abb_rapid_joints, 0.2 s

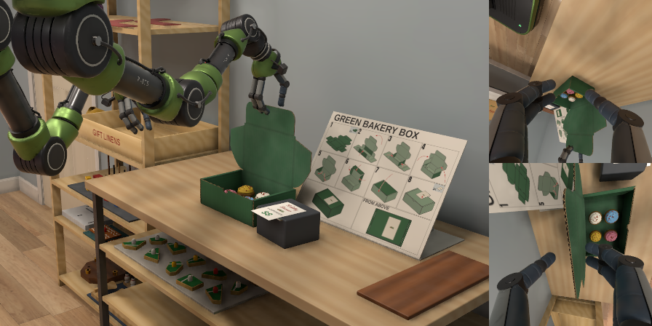R joints -25 59 59 -22 -70 -155, 800 62 290, 22 0 -98, -98 2 -22, 45, tips 0 -31 146, 12 30 147, -12 30 146. L joints 30 22 114 24 -98 -156, 565 361 207, 16 -50 -85, 87 47 -12, 44, tips 0 31 146, 12 -30 146, -12 -30 147. Torso joints 581. Base. Camera -336 -1170 614, 62 73 -28, 77 -64 1
T_ROB_R: MoveAbsJ [-25.3,59.5,59.0,-21.9,-70.1,-155.2], vmax, fine, tool0;
T_ROB_R: g_MoveTo 44.7;
T_ROB_R: Set_thumb [0.0,-31.5,145.6];
T_ROB_R: Set_index [11.5,30.2,146.7];
T_ROB_R: Set_middle [-11.5,30.3,146.4];
T_ROB_L: MoveAbsJ [29.6,22.0,113.7,24.3,-97.6,-156.5], vmax, fine, tool0;
T_ROB_L: g_MoveTo 44.1;
T_ROB_L: Set_thumb [0.0,31.0,145.5];
T_ROB_L: Set_index [11.5,-30.1,146.2];
T_ROB_L: Set_middle [-11.5,-30.2,146.5];
Set_torso [581.1];
Set_base [0.0,0.0,0.0];

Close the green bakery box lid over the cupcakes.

T_ROB_R: MoveAbsJ [-25.3,58.7,58.7,-22.1,-69.2,-154.8], vmax, fine, tool0;
T_ROB_R: g_MoveTo 36.1;
T_ROB_R: Set_thumb [0.0,-26.5,145.6];
T_ROB_R: Set_index [11.5,25.2,146.7];
T_ROB_R: Set_middle [-11.5,25.3,146.4];
T_ROB_L: MoveAbsJ [27.6,22.6,112.2,24.3,-93.7,-156.6], vmax, fine, tool0;
T_ROB_L: Set_thumb [0.0,30.7,145.9];
T_ROB_L: Set_index [11.5,-30.2,146.2];
T_ROB_L: Set_middle [-11.5,-30.3,146.4];
Set_base [-0.1,0.0,0.0];
